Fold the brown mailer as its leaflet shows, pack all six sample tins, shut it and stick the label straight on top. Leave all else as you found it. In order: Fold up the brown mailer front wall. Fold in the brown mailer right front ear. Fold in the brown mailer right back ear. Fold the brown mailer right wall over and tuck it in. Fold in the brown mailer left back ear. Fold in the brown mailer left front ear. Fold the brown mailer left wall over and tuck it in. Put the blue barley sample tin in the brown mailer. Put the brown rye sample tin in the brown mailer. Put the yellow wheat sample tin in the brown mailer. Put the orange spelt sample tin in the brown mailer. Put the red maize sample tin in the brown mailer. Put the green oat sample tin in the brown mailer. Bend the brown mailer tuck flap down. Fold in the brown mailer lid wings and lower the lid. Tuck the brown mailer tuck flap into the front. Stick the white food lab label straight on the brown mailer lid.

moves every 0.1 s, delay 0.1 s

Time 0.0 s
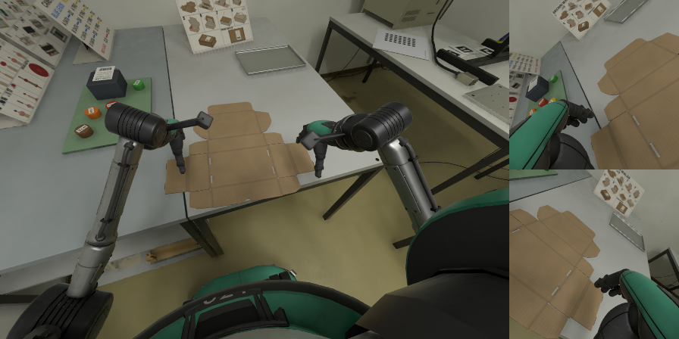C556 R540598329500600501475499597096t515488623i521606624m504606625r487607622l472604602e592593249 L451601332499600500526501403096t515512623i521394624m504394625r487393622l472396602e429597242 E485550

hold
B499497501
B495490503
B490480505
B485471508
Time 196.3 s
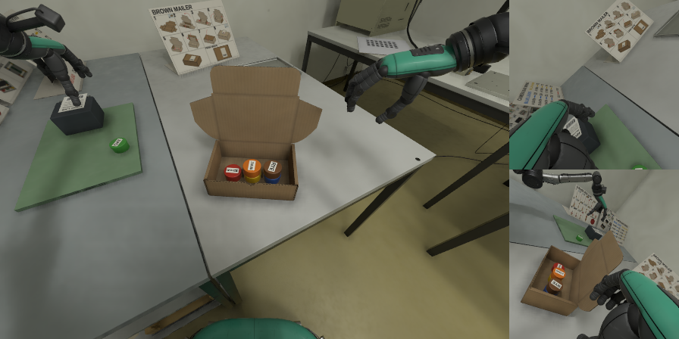C549 R559554337476597508409475532050t515514624i521579625m504580625r487580622l473582609e603566266 L388556368496599516527517405096t515512623i524394624m506394625r490460566l479461560e394561267 E500534

L498515500499515500500m500506501
L498516500499517500500t500496502i500501501m500502501
L498516500498517500500t500487503i500506502m500506501r500500498l500499498
L498516500498517500500t500500499i500501500m500502500r499500500l500500499
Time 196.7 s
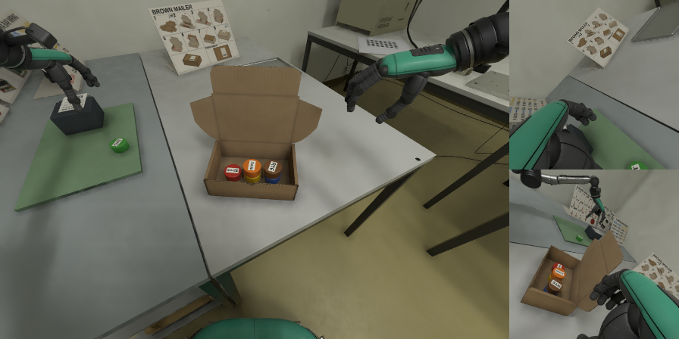C549 R559554337476597508409475532050t515514624i521579625m504580625r487580622l473582609e603566266 L387562368498599515506515401088t515504625i524401626m506400626r490460566l479461560e393562265 E500534

L498516500499517500500t500494501i500506500m500505500r500500499
L499516500499517500500t500483501i499510501m500510500r500500497l501500498
L499516500499517500500t500503499i500498499m500500499r500500501l501500501
L499516500498517500500t500509498i500493499m500495500
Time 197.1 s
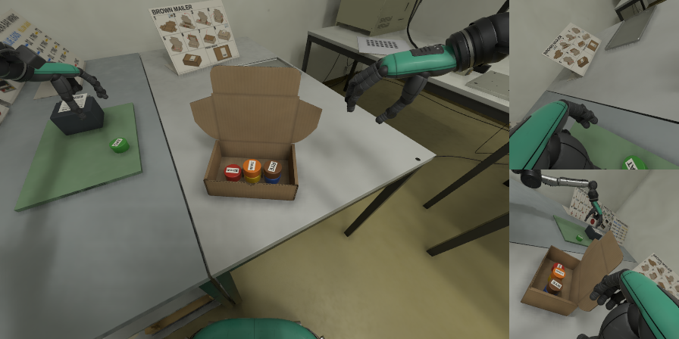C549 R559554337476597508409475532050t515514624i521579625m504580625r487580622l473582609e603566266 L387569368501599513482513403066t515491627i523411627m506409626r490460564l479461558e393562265 E500534

L498517500498517500500r500500502
L498516500498517500500m500496500
L498516500499517500500
L498516500499517501500
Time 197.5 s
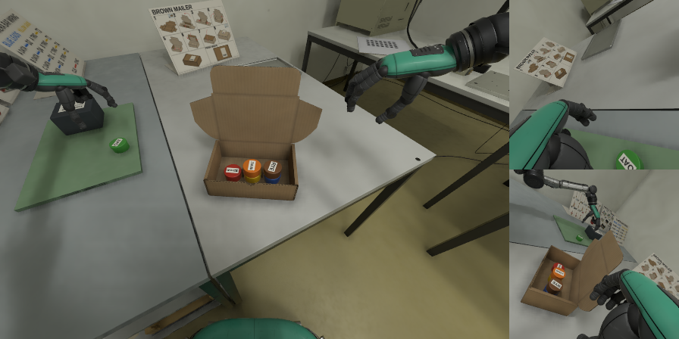C549 R559554337476597508409475532050t515514624i521579625m504580625r487580622l473582609e603566265 L386576368504600509458510410087t515504625i524402625m506401626r490460566l479461560e395560268 E500534

L499513500499514501500
L499507499
hold
hold
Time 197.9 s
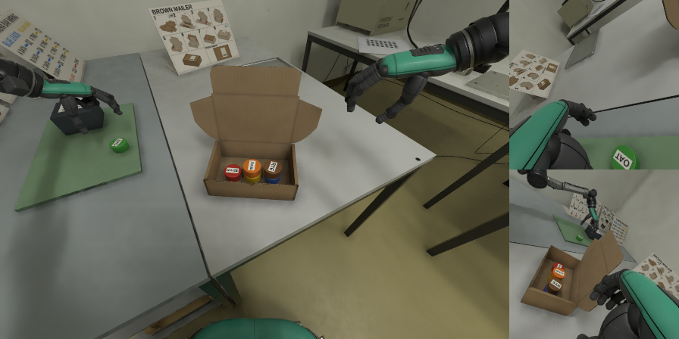C549 R559554337476597508409475532050t515514624i521579625m504580625r487580622l473582609e603566265 L386581367505600507444508417088t515504625i524401625m506401625r490460566l479461560e397556271 E500534

L500499500
hold
L500501500t500499500i500502500m500502500
L500517500t500493500i500508500m500507500
L501535499t500489500i500512500m500512500
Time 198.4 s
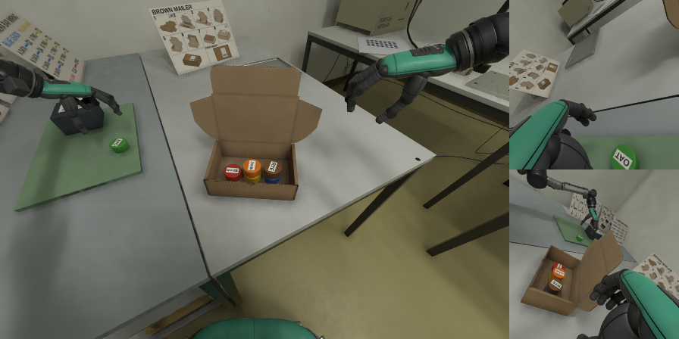C549 R559554337476597508409475532050t515514624i521579625m504580625r487580622l473582609e603566265 L385582368504600507444509417086t515504625i524403625m506402625r490460566l479461560e397557271 E500534

L501545499t500490500i500511500m500512500
L500544500t500490500i500511500m500512500
L500535500t500490500i500512500m500512500
L500523499500500500500t500490500i500510500m500507500
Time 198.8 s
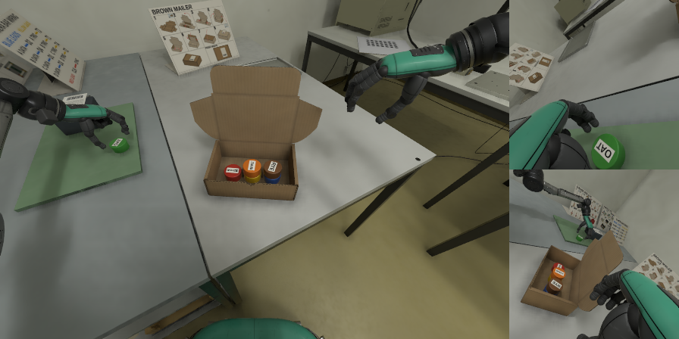C549 R559554337476597508409475532050t515514624i521579625m504580625r487580622l473582609e603566265 L386599368505600507444508417059t515491625i524417626m506417626r490460566l479461560e399562270 E500534

L500512499t500492500i500505500m500505500
L500506500t500498499i500502499m500503499l500500499
L500503500t501483497i499510498m500510497r500500498l500500498
Lt503467491i498519496m500518494r500500497l500500497
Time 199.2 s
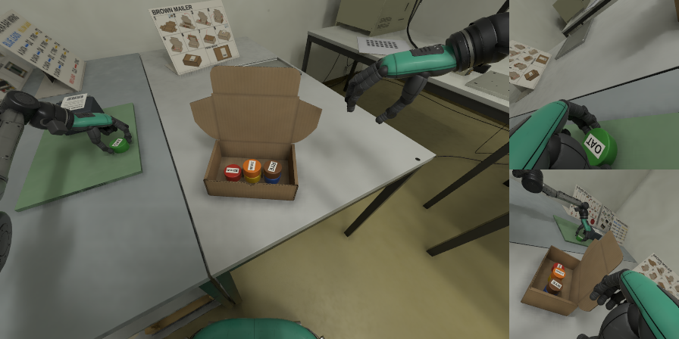C549 R559554338476597508409475532050t515514624i521579625m504580625r487580622l473582609e603566266 L386604368505600507444509417047t515485625i524423625m506423625r490460566l479461560e400564270 E500534

Lt504459487i498522495m500520493r500500497
Lt503463489i498519496m500517495r500500497l501499497
Lt503465490i498519496m499518495r500500497
L500497500t502471493i498516497m499516496l501499498
L500479500t502478495i499513498m500513497r500500497l500500498
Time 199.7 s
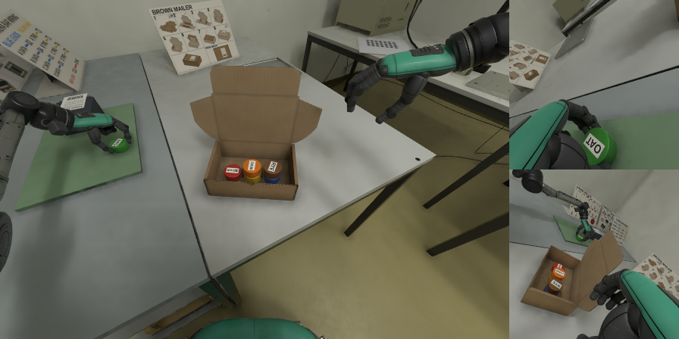C549 R559554337476597508409475532050t515514624i521579625m504580625r487580622l473582609e603566266 L386604368505600507444508417043t515483624i524425625m506425625r490460561l479460555e400564270 E500534

L500456500t501485497i499509498m501508498l500500498
L501443499t500492499i499506499m501505499r500499497l500500498
L506444496t500494500i499504500m500503500l500499498
L520459489t500494500
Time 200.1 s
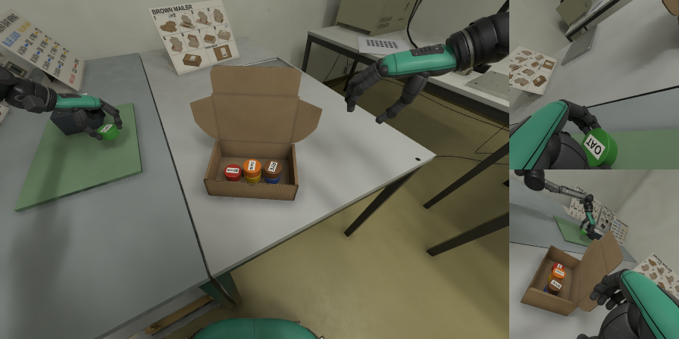C549 R559554337476597508409475532050t515514624i521579625m504580625r487580622l473582609e603566266 L386587367504600507444508417045t515486624i524426625m506425625r490459558l479460553e398561270 E500534

L536476481t501489499i499505499m500504499r499498499
L547491474499500499500t501485498i499507499m500506498
L550497472t501486498l500499499e494524474
L551500472t501484498i499507499m500507499r500499499
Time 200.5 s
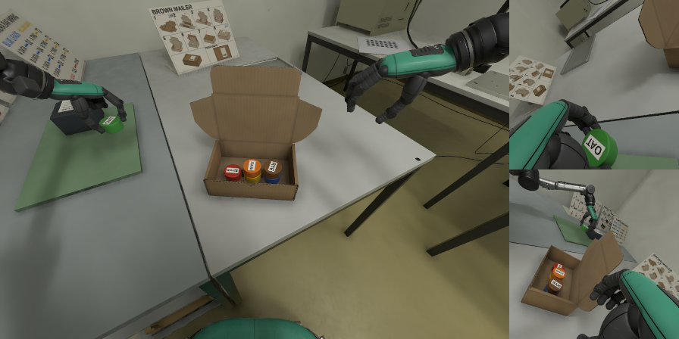C549 R559554337476597508409475532050t515514624i521579625m504580625r487580622l473582609e603566265 L401578359504600507445508417045t515486625i524426625m506425625r490458557l478459552e395565264 E500534

L552501473500500499500i499508499
L551500473
L551500472499499499500t501486498i499507499m500506498
L552500473t501488498
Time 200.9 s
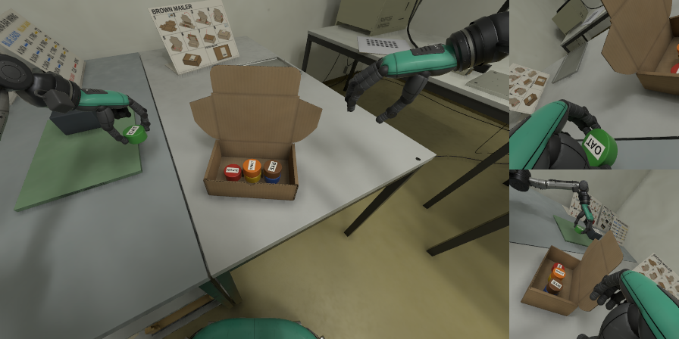C550 R559554337476597508409475532050t515514624i521579625m504580625r487580622l473582609e603566265 L423578348504600508445509417045t515485625i524426626m506425626r490457556l478458551e394573255 E500534

L553501476t501489499i499506499m500505499
L554502481t501490499
L555501486t501488499m500505499
L556501492t501487499
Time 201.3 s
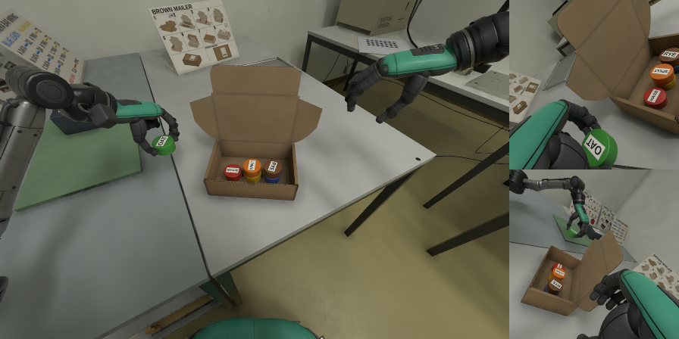C549 R559554337476597508409475532050t515514624i521579625m504580625r487580622l473582609e603566266 L445579339504600507446508416045t515486624i524426626m506425626r490457556l478458551e397578253 E500534

L557502497
L557503502
L556504505500499500500t501489499
L549513506t501490499i500505499
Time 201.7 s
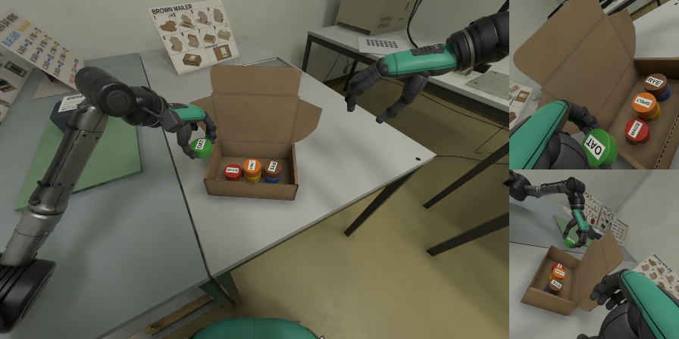C549 R559554337476597508409475532050t515514624i521579625m504580625r487580622l473582609e603566265 L469580338504600507446508416045t515486625i524426626m506425626r490457556l478458551e407581261 E500534

L540524505m500504499
L524535503
L509541501
L500536500t500488498
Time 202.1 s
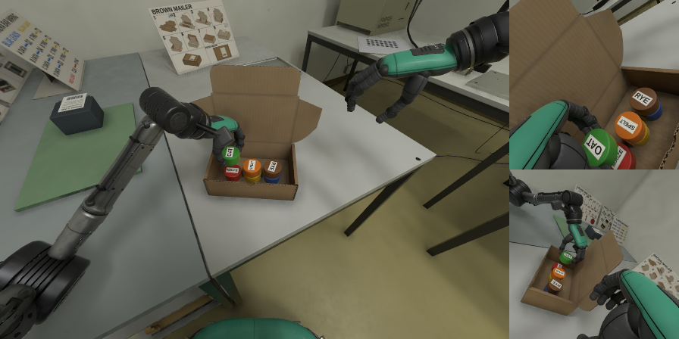C550 R559554337476597508409475532050t515514624i521579625m504580625r487580622l473582609e603566265 L483591340504600506447508416045t516486625i524426625m506425626r490457556l478458551e416584265 E500534

L498525499
L499512500
Lt501487498i499507499m500506498
L500500500t501486498m500507498
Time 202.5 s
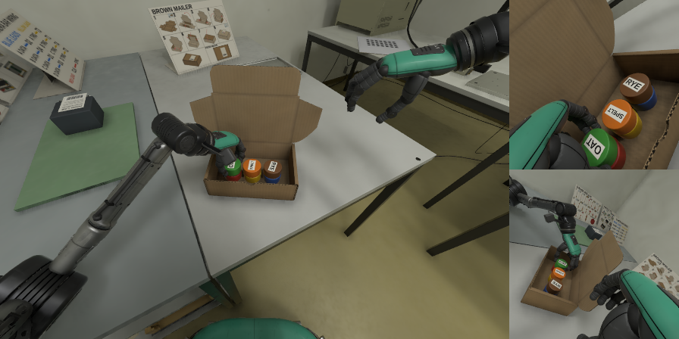C549 R559554337476597508409475532050t515514624i521579625m504580625r487580622l473582609e603566266 L483600341504600507447508416045t515485624i524425625m506425626r490457556l478458551e415587260 E500534

Li499508499
hold
Re491506504
R500499500e481513509
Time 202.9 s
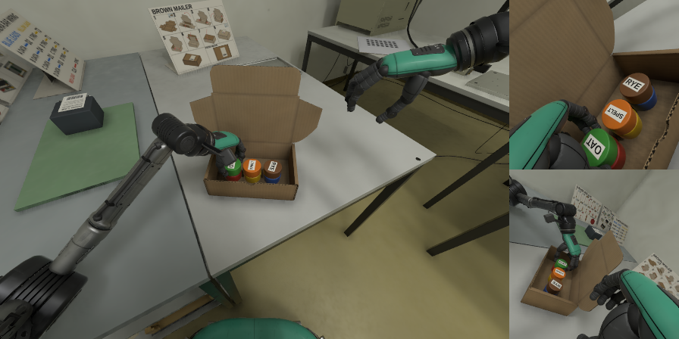C549 R559554337476597508409475532050t515514624i521579625m504580625r487580622l473582609e603566265 L483600340505600507447508416045t515485624i524426626m506425625r490457556l478458551e415587260 E500534

Re476515512
R499499500e474514512 Lt501487499i499507499
Re475511512
hold
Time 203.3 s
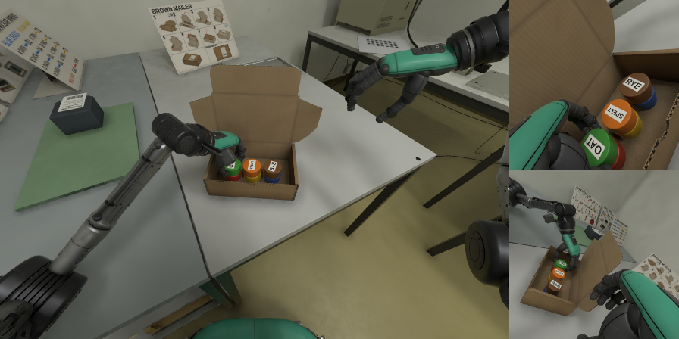C550 R559554337476597508409474533050t515514624i521579625m504580625r487580622l473582609e594571270 L483600340504600507447508416045t515486624i524426626m506425625r490457556l478458551e415587260 E500534

hold
Lt501488499i499506499m500505499
Lt501489499
hold
hold
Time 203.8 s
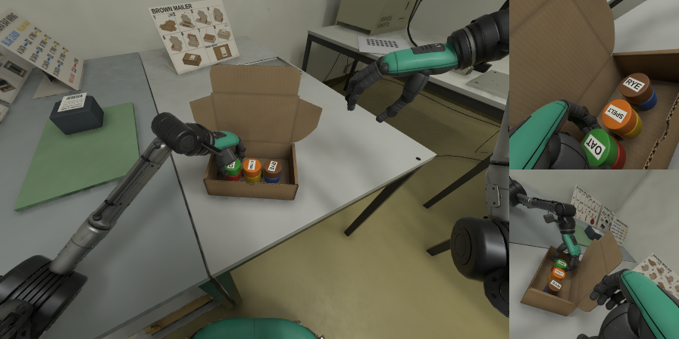C550 R559554337476597508409475533050t515514624i521579625m504580625r487580622l473582609e591573271 L483600340504600507447508416045t515486625i524426626m506425625r490457556l478458551e415587260 E500534

Rt500497501i501504501m500501501r500499500
Rt500489501i501512502m500508502r501485494l501493500
Rt500480500i502521500m501517501r502467477l504472492
Rt500478498i502521498m502523500r502463458l506458471
Rt500483498i502513498m502519499r500477455l504466457
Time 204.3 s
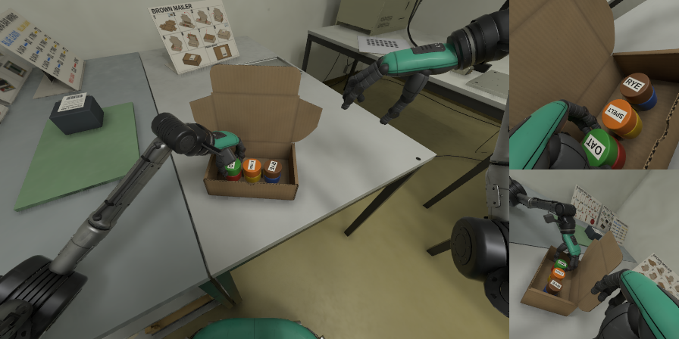C550 R559554337476597508409475533078t515500625i522595626m505591627r490555608l475564606e591572271 L483600340504600507447508416045t515486625i524426626m506425625r490457556l478458551e415587260 E500534

Ri501507498r500492468l501485460
Rr501499488l500499479
Rt500499500l500500492
Rr501500498l501500498
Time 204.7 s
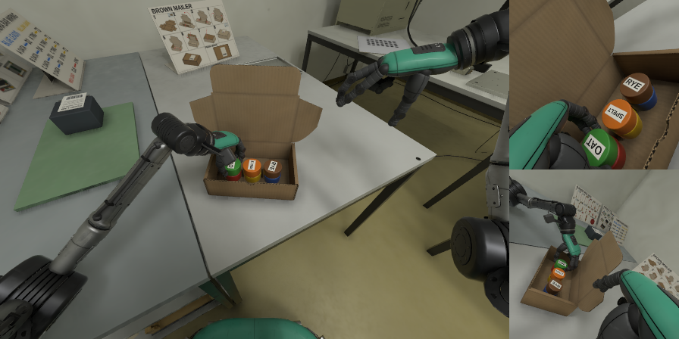C550 R559554337476597508409475533096t515488623i523602625m506606626r489540569l478539562e591572271 L483600340504600507447508416045t515486625i524426626m506425625r490457556l478458551e415587260 E500534

Rl501500498 Lt501495499i499503499m500502499
L500500500t499500500i500501500m500501500
Rr500500498 L500501500t500501500i500499500m500499500
Lt500501500i500498500m500498500
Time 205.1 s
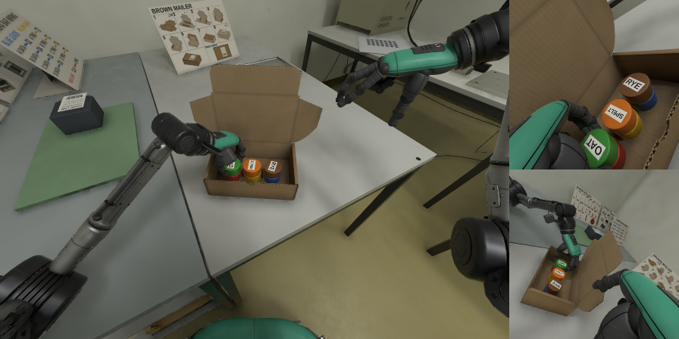C550 R559554337476597508409475533096t515488623i523602626m506606626r490540567l479539560e591572271 L483600340505600507447508416047t515487625i524425625m506425625r490457556l478458551e415587260 E500534

Lt500501500i500497500m500497500
Lt500502500i500497500m500497500
L499487499t500507500i500490500m500491500r500502503l501502502
L499466499t500509500i500488500m500488500r500503504l500501503
L493452498501502499500t500506500r500502507l501502506
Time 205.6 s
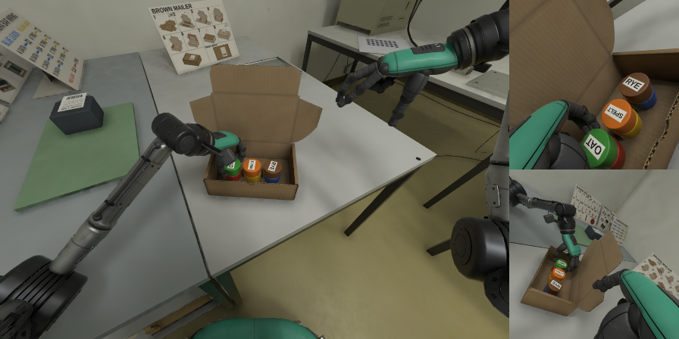C550 R559554337476597508409475533096t515488623i523602626m506606626r490540566l479539560e591572271 L483599340504600506447508416054t515490625i524421626m506421625r490457557l478458551e415587260 E500534

L482452495502506499500l500500504
L466462492502510498500r500500504l500501502
L455475489502513497500r500500502l500500502
L448484487503515497500r500500502e469495475
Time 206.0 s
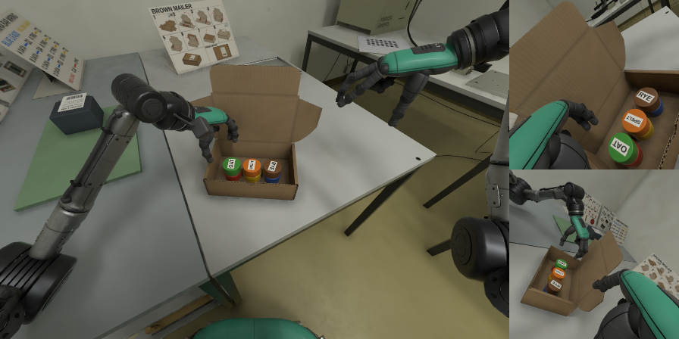C550 R559554337476597508409475533096t515488623i523602626m506606626r490540566l479539560e591572271 L475580338507599509441511420070t515496625i524411625m506411625r490460563l478460557e410582263 E500534

L446488487503516497500r500500502
L458490490502513497500l500500501
L479495495
L494499499
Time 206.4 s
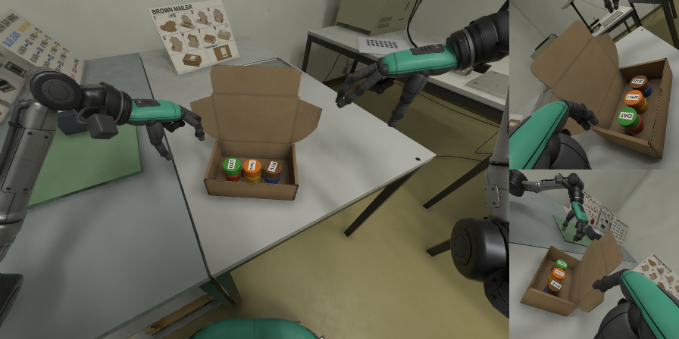C549 R559554338476597508409475533096t515488623i523602626m506606626r490540566l479539560e591573272 L456575334513599511426517435070t515496625i524411625m506411625r490460566l478460558e399580254 E500534

L500501500500500500500l501500501
hold
R500499499
R495496499500504500500t500505502i501497500m500495500 L498499503498497498500t500496500i500505500m500506500l500501500
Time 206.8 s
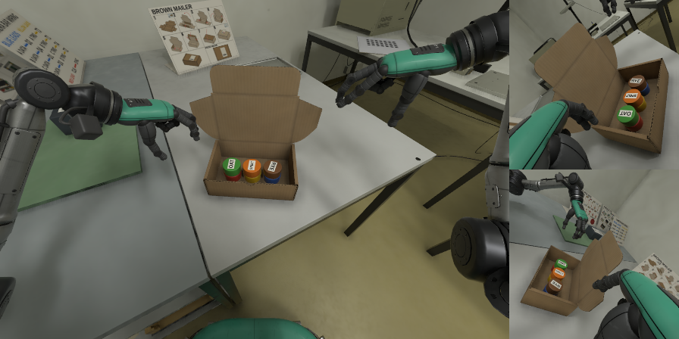C549 R559554337476597508409475533096t515488623i523602626m506606626r490540566l479539560e591573271 L454574333514598511425518436070t515496625i524411625m506411625r490460566l479460559e398579253 E500534

R486491499500511500500t500511502i501491500m500489500e504503495 L497498508495493493500t500490500i500511500m500511500
R478488498501517500500t500511501m500489499e509501492 L495497512493490490500t500489500i500512500m500512500
R476486497501519500500t500512500m500489499e512498492 L495497513493489488500t500490500i500512500m500512500
R476486497500519500500t500509500i500494499m500488500e508497496 L495496513493488488500t500490500i500505500m500505500
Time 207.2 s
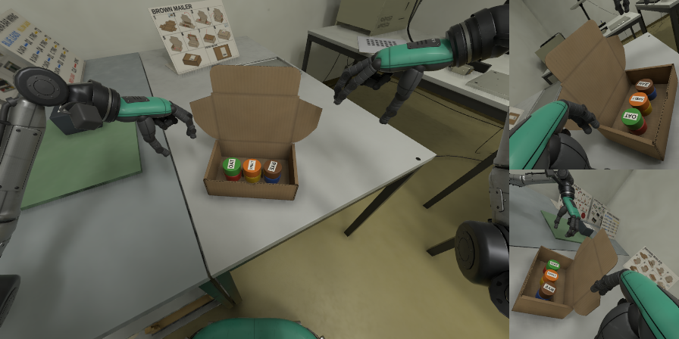C550 R554551337478597511414475545082t515497625i524593627m506597625r490540566l479539560e593573270 L453574336521598507433519429053t515488625i524420626m506420626r490460566l479461559e400580254 E500534

R476486498500519501500t500511500i500490500m500488501e502497501 L495497513493488488500t500497500i500505500m500505500
R476486498501518501500t500512500i500489500m500488501 L495497513493489489500t500491498i499506499m500506498r500500499
R476486498501518500500t500510500i500489500m500488500 L495497513493489489500t500499500i500502500m500502500r500501500
R476485498501519500500t500509500i500489500m500488500 L495496513493488489500t500493499i500504499m500503499r500500499
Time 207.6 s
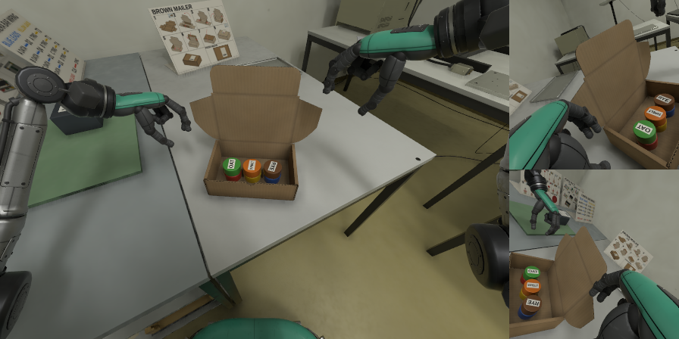C549 R544546337481597517430475566058t515510625i524584626m506583626r490540566l479539560e594572270 L452572341537593502449522417037t515480624i524428625m506428625r490460566l479461559e402581255 E500534

R475485498501519500500t500509500i500488500m500488500 L495497513493488489500t501483496i499508498m500508498r500499498l500499498
R475486498500518500500t500509500i500494500m500494500 L496498512494488488500t500501500i500499500m500499500r500499500l500499500
R475486500500518500500t500501500i500497500m500499500 L496498512494488488500t500505501r500500501l500500501
R475487502500519501500t500510498i499492499m500493498r500500499l500500499 L495497512493489489500m500494502
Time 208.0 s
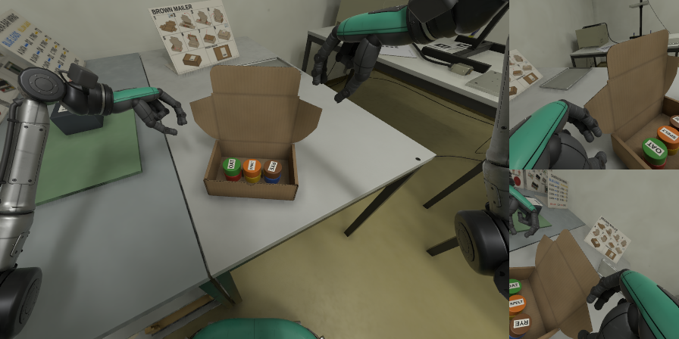C549 R534540336487597522450475583034t515521625i524571626m506569626r490540566l479539560e590568275 L451571347552585500468520408018t516468622i523434624m506434624r490459564l478461558e405583256 E500534

R473487504500519501500t500502500i500497500m500498500r500501500l501500500 L495497512493489489500
R471489509499518501500t500508499i499496499m500496499l500500499 L495497512493488489500
R470491515499518502500t500499500i500502500m500502500l500500501 L495498512493488488500
R469495523498517503500m500502500 L496497512493489488500
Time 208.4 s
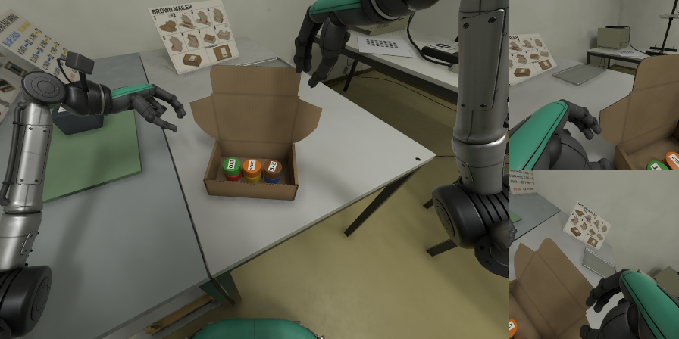C549 R523535339491597524474475593025t515526624i524566625m506566625r490540566l479539559e581561284 L449569352566575502487514402034t515478624i524429625m506428625r490460566l478461560e407584257 E500534

R467498532497516504500 L496498512493489489500
R467501538496514506500r500499500e469479514 L496497512493488489500
R467504541496513506500e479472512 L496498512493488488500
R476504533497509505500l500500499e488474508 L497499509494491491500
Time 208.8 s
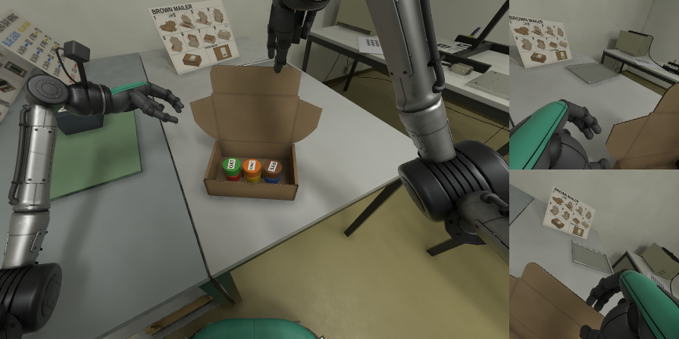C549 R510534351490597520498480598027t515526624i523568625m506568625r490541566l479539560e568553291 L448568357577563507505505400035t515478624i524429625m506428625r490460566l478461560e410585258 E500534

R489502517499504503500e496486504
L500498500500499499500
hold
R501499500 L500499500
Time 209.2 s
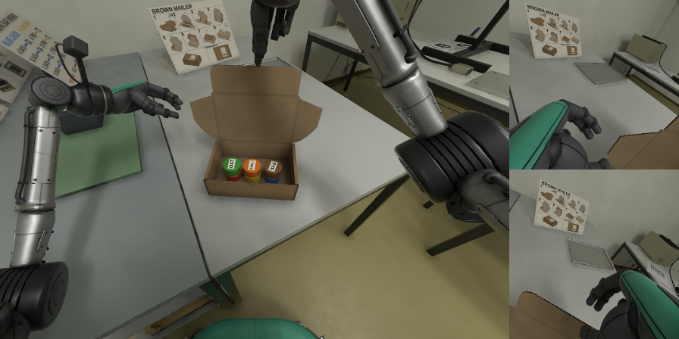C550 R503535360488598518507483598027t515526624i523568625m506568625r490540566l478539559e564545293 L447567360581557510513499401035t515478624i524429625m506428625r490460566l478461560e411586259 E500534

R501505500499500501500t500504500i500495500m500495500
R501516498497500501500e510503498
R501520498497499501500i500495500e513503497
R501516498t500503500i500495500m500495500
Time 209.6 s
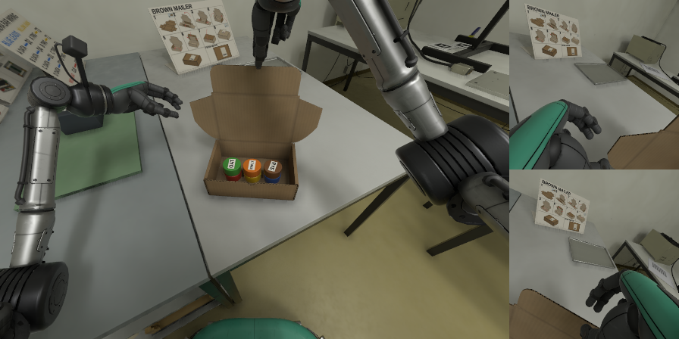C550 R503538359487598516507484599021t515528624i523564625m506564625r490540566l478539559e566546293 L447567360582557510513499401035t515478624i524429625m506428625r490460566l478461560e411586259 E500534

R500510499i500495500m500495500
R500505499t500503500i500495500m500495500
R500502500t500503500i500495500m500495500
Rt500503500i500495500m500495500
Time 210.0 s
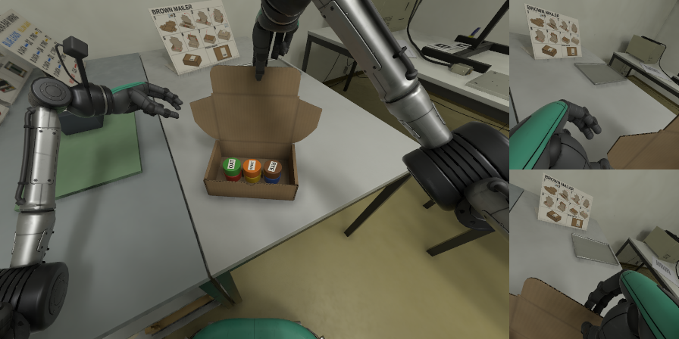C549 R504543359486598515507486599013t515531624i523559625m506559625r490540566l478539559e568548292 L447567360581557510513499401035t515478624i524429625m506428625r490460566l478461560e411586259 E500534

Rt500503500i500495500m500495500
Rt500503501i500494500m500495500
Rt499503501m500496500
Rt499504500
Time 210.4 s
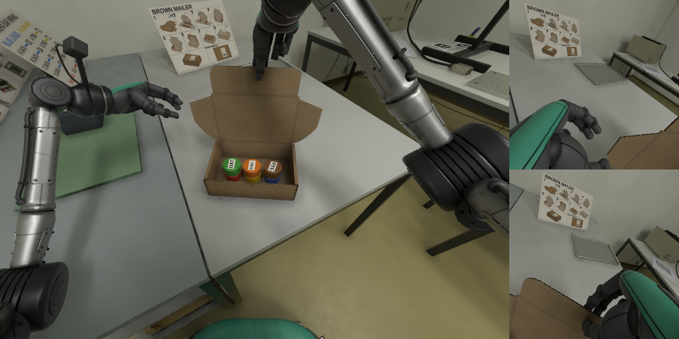C549 R504543359486598515507486599004t516534624i524553626m506553625r490540566l478539559e568549292 L447567360581557510513499401035t515478624i524429625m506428625r490460566l478461560e411586259 E500534

R500500498504500499500t500504500
R500501495512500499500t502517494i498490496m499493496r500501499l501500499
R500501493518500499500t504532485i495482492m498485491r500500497l501500497
R499502492519500499500t506542475i493477488m498480486
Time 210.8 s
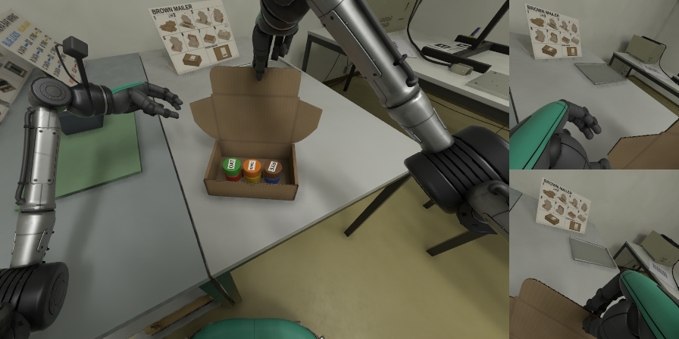C549 R504543359487597522507478597000t515537625i524551626m506551626r490540566l479539559e571550291 L447567360582557510513499401035t515478624i524429625m506428625r490460566l478461560e411586258 E500534

R499503492520500499500t506540476i492477488r500500497e514519490
R500504493520500499500t506540476i492475487m497479487r500500497l501500498e514520489
R500505493520500499500r500500497l501501498
R500506494520500499500r500500497l501501498
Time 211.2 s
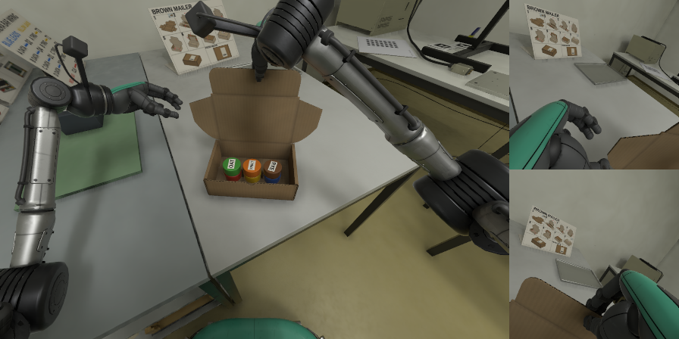C549 R503543356489587549507452587000t516539624i524551626m506550625r490540562l479539556e577558287 L447567360582557510513499401035t515478624i524429625m506428625r490460566l478461560e411586259 E500534

R500508494520499498500r500500497l500500498
R499511493519499498500
R499513492519500499500r500501497l500500498
R499515492520500499500
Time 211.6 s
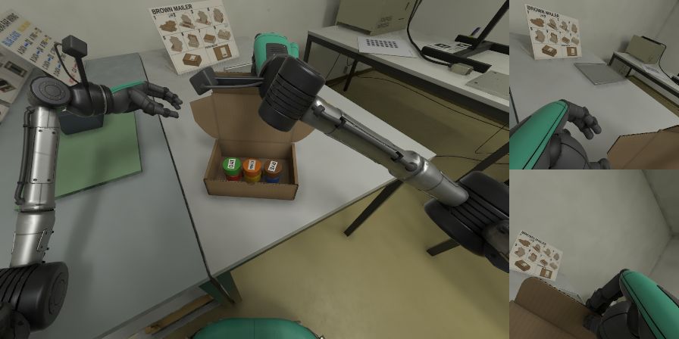C549 R503545354490570571505429570000t516539624i525551626m506550625r491540559l479540553e582564282 L447567360581557510513499401035t515478624i524429625m506428625r490460566l478461560e411586259 E500534

R499519492520500498500e512514485
R499523491519500498500m498479486r499501499l500501499
R499521493514500499500
hold
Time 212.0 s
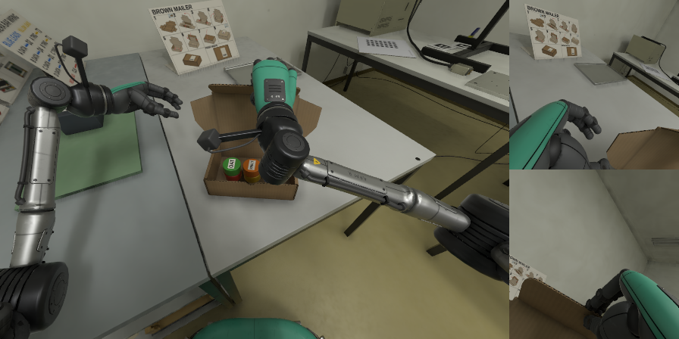C549 R503549350492547588503412547000t516539624i525551626m506550625r490541557l479540552e587570277 L447567360581557510513499401035t515478624i524429625m506428625r490460566l478461560e411586259 E500534

R500507502501500499500r500502499l500501499
hold
R500505502499500500500
hold
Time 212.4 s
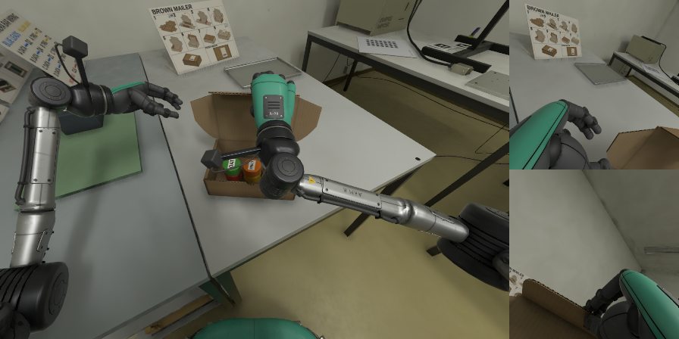C549 R503551349492541591503409541000t515539624i525550626m506550625r490543556l478541551e588571275 L447567360581557510513499401035t515478624i524429625m506428625r490460566l478461560e411586259 E500534

hold
R500509501t505535481i493479489m498482488
R500514499t502516495i497491497m499492496
R500519497497500500500t500499500i500501500m499500500
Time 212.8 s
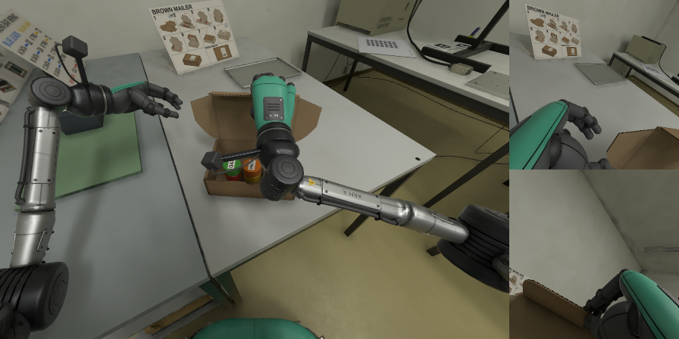C549 R503552349491541591503409541000t515538624i524550626m506550625r490543556l478542551e588572275 L447567360581557510513499401035t515478624i524429625m506428625r490460566l478461560e411586259 E500534

R500520496495500500500m500501500
R500520496492500500500t501500499i501504501m501502500
R500520497490500500500t501501499i501504501m501501500e500502498
R499520498489500500500t500500499i501506501m500502500e499501499
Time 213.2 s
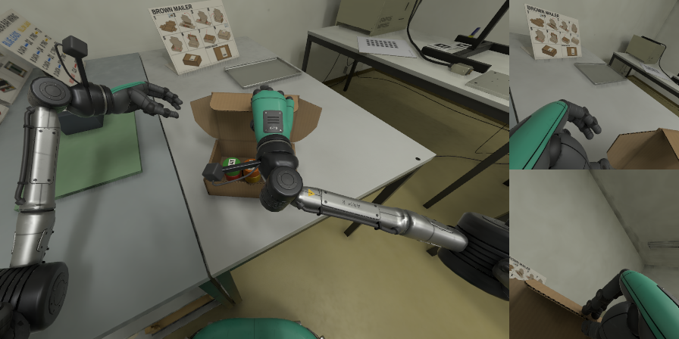C549 R503559346491546588503412547007t515532625i525552626m506556626r490543556l478542551e588574272 L447567360581557510513499401035t515478624i524429625m506428625r490460566l478461560e411586259 E500534

R499520500488500500500t500496498i500514498m499507498r500499502l500499501e498502500
R499519502488500501500t500490499i500522497m499511497r500498506l500498505e498502500
R500516503489501501500t500486499i500519498m499514496r500498505l500499504
R501510502492501500500t500492500i499511499m500511497r500497505l501499506
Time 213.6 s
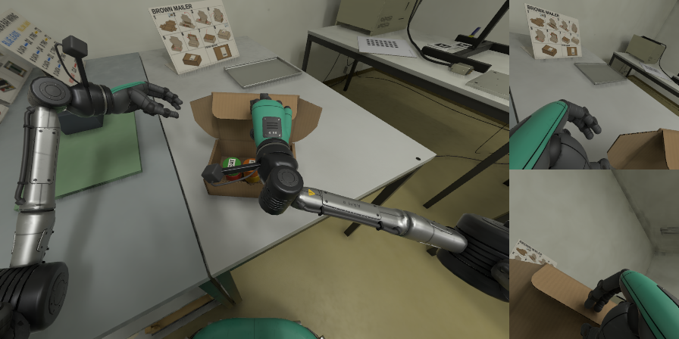C550 R503566345491558581504419559027t515526624i524566624m506569625r490541559l478540553e588575272 L447567360582557510513499401035t515478624i524429625m506428625r490460566l478461560e411586259 E500534

R501505498494500500500t500499500i499502501m500506498r500498503
R500494491494500500500m500501500r500499503l501499504
R500484483492500500500m500497501l500500502
R502475477490498500500m500496501r500500502
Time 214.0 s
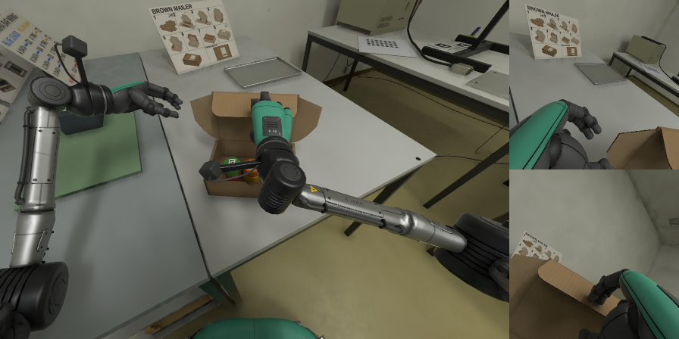C550 R502565342491565575504425566040t515522624i524573625m506579623r490539564l479539558e587575272 L447567360581557510513499401035t515478624i524429625m506428625r490460566l478461560e411586259 E500534

R507474476490494499500i500498500m500495501r500501501l500500501e509487504
R516483489493488497500m500495501r500501501e529482493
R525494504497484495500r500501501e546478479
R532501511499482495500m500497500e554474468
